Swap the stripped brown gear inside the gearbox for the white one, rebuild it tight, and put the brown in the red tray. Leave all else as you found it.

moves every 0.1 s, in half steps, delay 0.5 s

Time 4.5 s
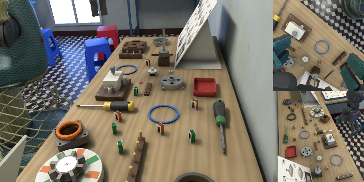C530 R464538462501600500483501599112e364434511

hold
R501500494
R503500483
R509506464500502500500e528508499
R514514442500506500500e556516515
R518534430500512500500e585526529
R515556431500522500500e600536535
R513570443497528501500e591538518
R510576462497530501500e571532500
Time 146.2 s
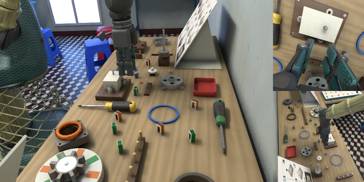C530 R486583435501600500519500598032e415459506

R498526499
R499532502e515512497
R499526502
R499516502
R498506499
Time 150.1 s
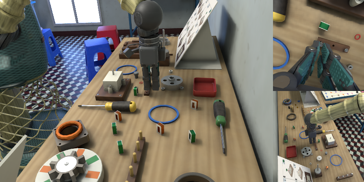C530 R507594423501600500519500598008e431475493

R500510500
R500508500
R499504502
hold
hold
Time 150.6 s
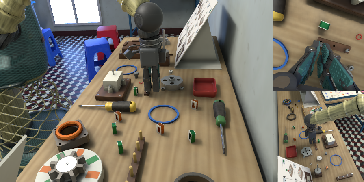C530 R507596423501600500519500598008e433477493

hold
R500498500500500500509
hold
hold
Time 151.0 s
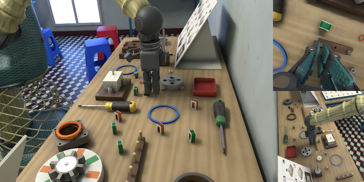C530 R507598423501600500519499598008e433477493

hold
hold
R499488502
R499474502
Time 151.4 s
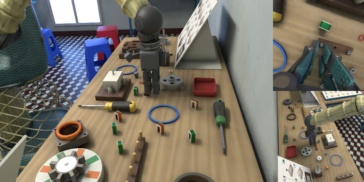C530 R507597422501600500519499598017e433477493

R495450502498506499500
R487436499500514500515
R474440497500528500500e484478530
R462456495500544500500
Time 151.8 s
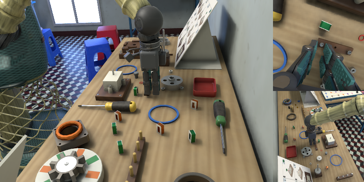C530 R507597422501600500519499598017e433477493

R448478494499562502500
R438492493499574502500
R431498492502580501500e504502546
R431500492502582501500e506506547
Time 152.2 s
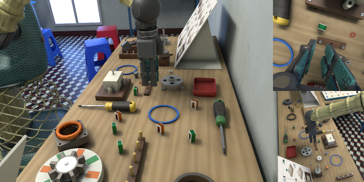C530 R504585422501600500529499596032e429472497

R431500492500582500500e508510543
R431498492499580502500e507512541
R438498493499572502500e509512537
R447500493500564500500e510512528
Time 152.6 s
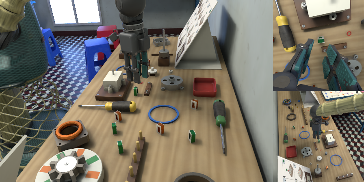C530 R491582420501600500573499568032e428470506

R457500495500552500500e508512523
R465500497500540500500e506510517
R476498498501526503500e506508510
R487498499499516502500e506506506
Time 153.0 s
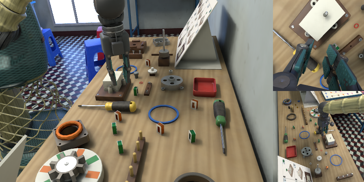C530 R477582418501600500599499516032e429472515

R494500499e503504504
R497500501500502500500e502502501
hold
hold
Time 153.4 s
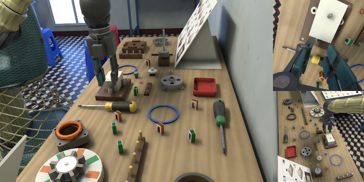C530 R469583417501600500599499484032e430474519

R501508503500498500485
R501516503
R501526503
R501530503
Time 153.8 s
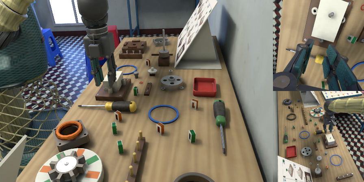C530 R468583417501600500598499481032e431474519

R499526502
R500516500
hold
R499500502
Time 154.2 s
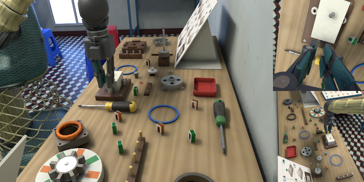C530 R469586418501600500598499482017e431475518

R499498502500500500489
hold
hold
hold
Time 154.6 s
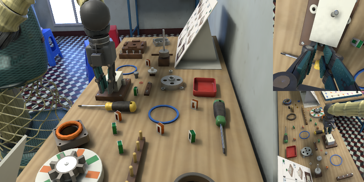C530 R469590418501600500598499482017e433477517

hold
R500496500
R500492500
hold
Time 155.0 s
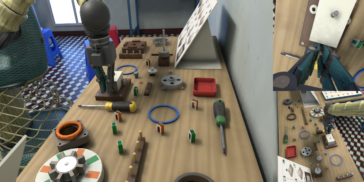C530 R469590418501600500598499482008e432476517

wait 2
R499488502
R499474502e494496510
R499454502e490490515
R502446501500498500500e486484513
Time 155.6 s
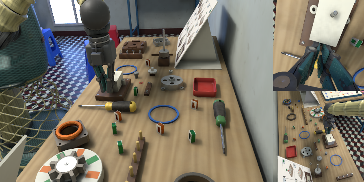C530 R469589418501600500598499482008e432476518

R510454503500490500500
R519472506500478500500
R534488512500460500500
R548496517500444500500
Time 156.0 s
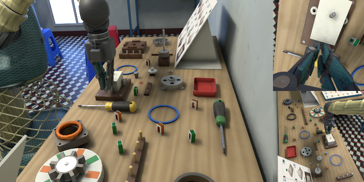C530 R469584418501600500598499482008e431475519

R560498520500432500500e493492480
R568500522500424500500e495494476
R570500523500420500500e493492471
R570498523500418500500
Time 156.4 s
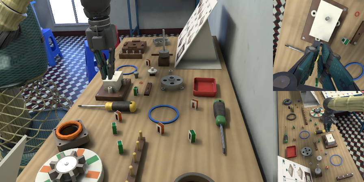C530 R473577419501600500600499498008e428471519

R569498524500420500500
R570502523501422498500
R562506521499428497500e502500464
R552514517499438497500e507506472
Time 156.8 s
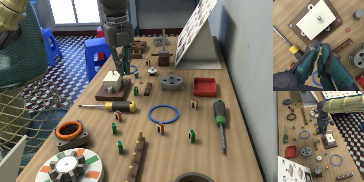C530 R487577424500600500586499551008e426470514

R540534515501454498500
R527552508501468498500
R514562503500484500500
R505558503500494500500
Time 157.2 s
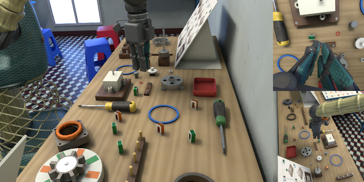C530 R501577428500600500544500590008e426469506

R499540502
R497522501
R497510501
hold
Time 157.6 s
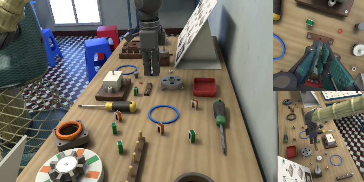C530 R508587430500600500519500598008e430473501

hold
hold
hold
R500504500
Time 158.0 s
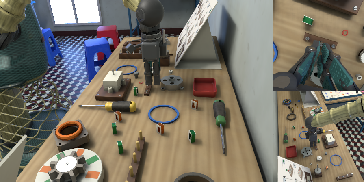C530 R508594431501600500518500598008e431475499

R501508498
R501512498e507508504
R500512500
R499510502
R499508502
hold
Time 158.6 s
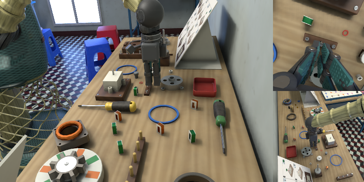C530 R508594431501600500519500598008e432475499

hold
R500500500500500500509
hold
hold
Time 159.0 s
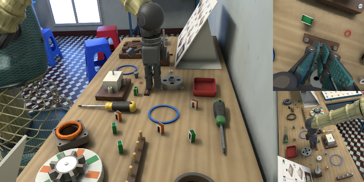C530 R508597430501600500519500598008e433477499

hold
R499496502
R500486500
R500470500
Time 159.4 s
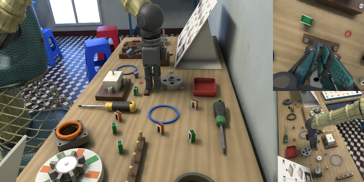C530 R508597430501600500519500598018e433477499

R499442502
R496422503500504500540
R486424504500514500540e476472528
R476440505500528500540
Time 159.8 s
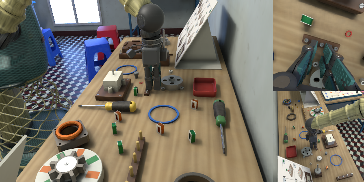C530 R508597430501600500519500598017e433476499

R460464505500550500537
R446484507500568500500
R434496507500580500500e498500565
R431498510499586502500e502508570
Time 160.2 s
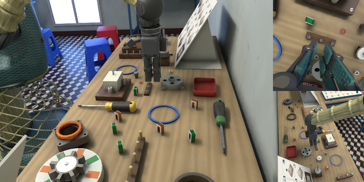C530 R508584430501600500521500598023e428471502

R428498510501588503500e502510567
R429498509502588501500e502512563
R434500507500582500500e505514557
R441502508499574502500e504516550
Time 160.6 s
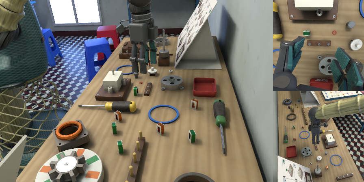C530 R498578431502600500558499581070e425468513

R450500507501560503500e505514540
R461500504502546501500e504512530
R476500503500532500500
R485500503499520502500
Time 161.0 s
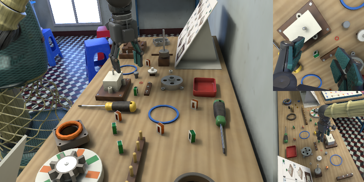C530 R483578433502600500596498529070e425470527

hold
hold
hold
hold
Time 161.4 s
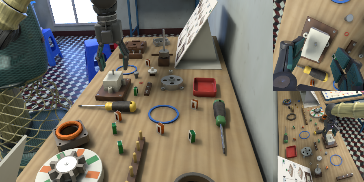C530 R473578434502600500599498487070e426473534

R500510500500500500495
R498522499
R500538500
R499544502
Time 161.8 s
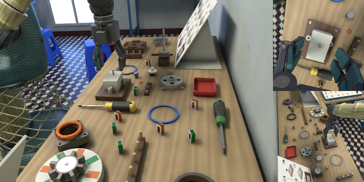C530 R472578434501600500598499481070e426473535

R499536502
R498522499
R500510500
Re503504502
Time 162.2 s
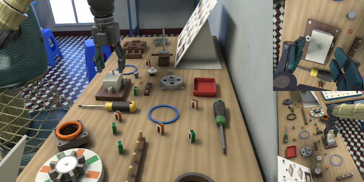C530 R472581434501600500598499481065e428474533

hold
R499498502500500500481
hold
hold
